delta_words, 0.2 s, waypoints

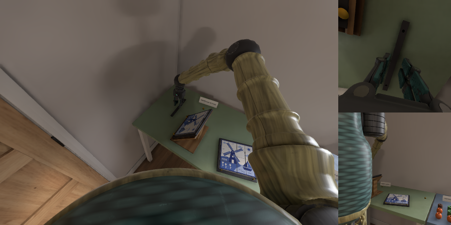R 76 829 778, 0 100 0, -83 0 56, 32. Camera 882, 0 77 64, 100 0 0

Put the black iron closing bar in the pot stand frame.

R right 3 down 11 away 3
